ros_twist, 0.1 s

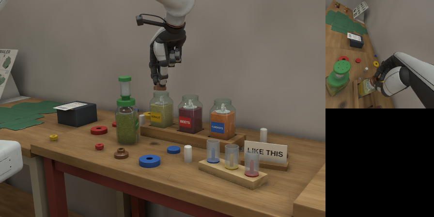R 610 -350 187, 5 3 -100, 86 50 6, 12, tips 21 50 175, 34 85 178, 9 81 176, -15 61 80, -31 59 72. Base. Camera -568 -695 393, 93 27 -24, 27 -96 -3

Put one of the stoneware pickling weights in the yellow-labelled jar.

twist: {linear: {x: 0.007, y: 0.006, z: -0.008}, angular: {x: 0.00, y: 0.00, z: 0.00}}
gripper: {position: 0.000}
thumb: {thumb_x: 0.010, thumb_y: 0.008, thumb_z: 0.001}
index: {index_x: 0.000, index_y: -0.024, index_z: -0.008}
middle: {middle_x: 0.000, middle_y: 0.000, middle_z: 0.000}
ring: {ring_x: 0.000, ring_y: 0.000, ring_z: 0.000}
little: {little_x: 0.000, little_y: 0.000, little_z: 0.000}
cmd_vel: {linear: {x: 0.000, y: 0.000}, angular: {z: 0.00}}
